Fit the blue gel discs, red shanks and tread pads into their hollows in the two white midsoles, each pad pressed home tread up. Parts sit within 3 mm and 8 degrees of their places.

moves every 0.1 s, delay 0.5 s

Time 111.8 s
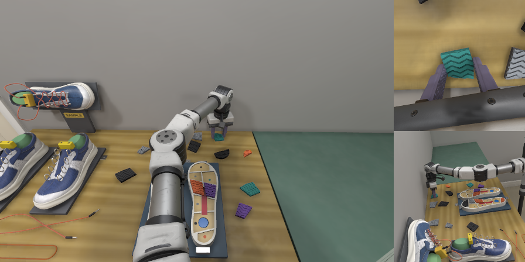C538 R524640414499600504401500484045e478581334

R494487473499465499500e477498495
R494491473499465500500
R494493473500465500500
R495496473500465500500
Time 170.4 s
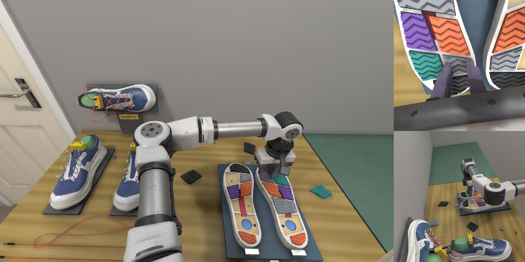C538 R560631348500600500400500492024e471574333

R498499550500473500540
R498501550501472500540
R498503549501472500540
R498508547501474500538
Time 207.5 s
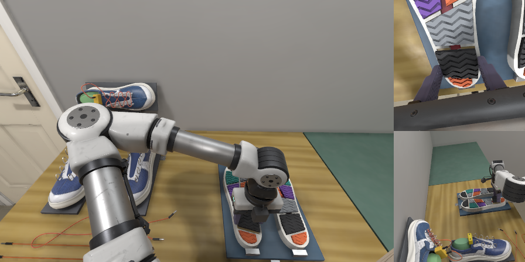C538 R533628308499600500600501501059e445553318

R500505500
R500505500
R500507500
R500510500
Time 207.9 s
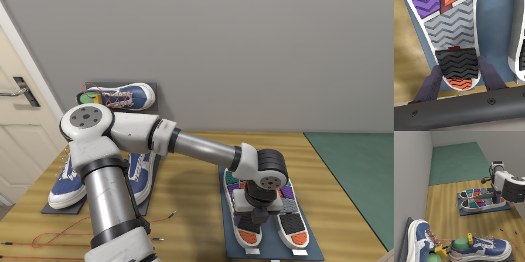C538 R533629308499600500600501502060e445554319

R500513500
R500515500
hold
R499515500
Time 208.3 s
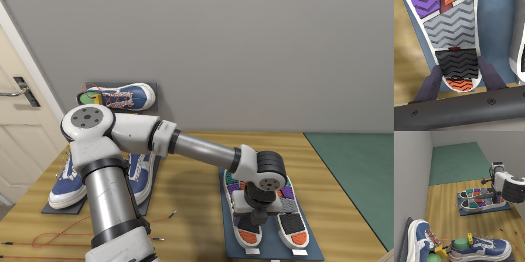C538 R533630308499600500600501502060e446554319

hold
hold
R500508500
R500503500500500500510
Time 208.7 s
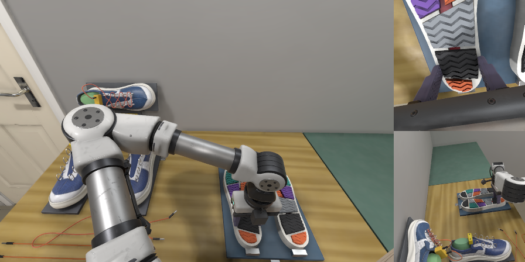C538 R533631308499600501600501502060e446555320

R500501500500500499506
R500500500
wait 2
R500500500500500500500
hold
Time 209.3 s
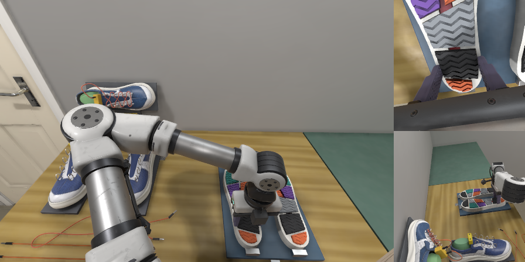C538 R533630308499600500600501502060e446554319

hold
hold
hold
R500496500
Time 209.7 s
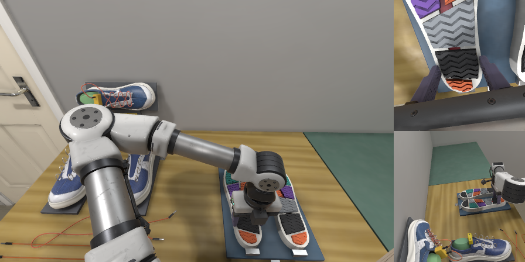C538 R533631308499600500600501502066e445554319

R500490500
R500482500
R500474500
R499468498
R498465497499500500515e495496495
R498469498e497501498
R499476499e499497498
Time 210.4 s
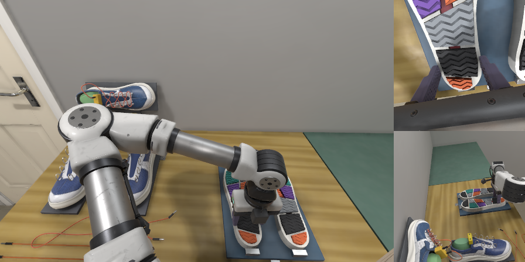C538 R533628308499600500600501502066e445553318

R500484500e500494497
R500490500e501496498
Re501499500
R500499500
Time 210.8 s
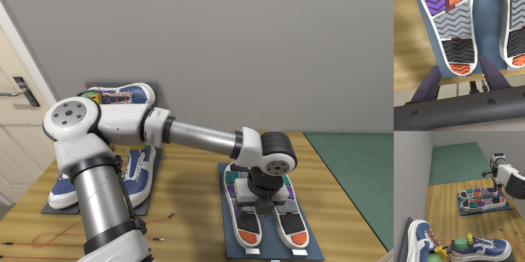C538 R532615307499600500600501502066e443549316

hold
hold
hold
hold
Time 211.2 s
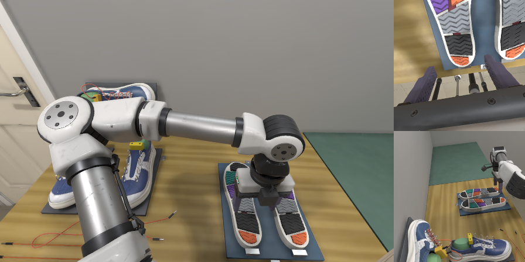C538 R532607307499600500600501502081e443548315

hold
hold
hold
hold
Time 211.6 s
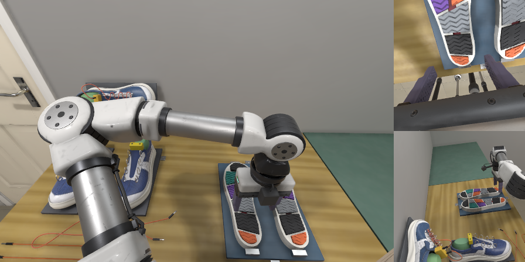C538 R532607307499600500600501502081e443548315

hold
hold
hold
hold
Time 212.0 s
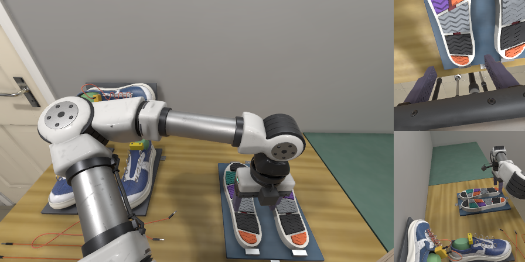C538 R532607307499600500600501502081e443548315

done
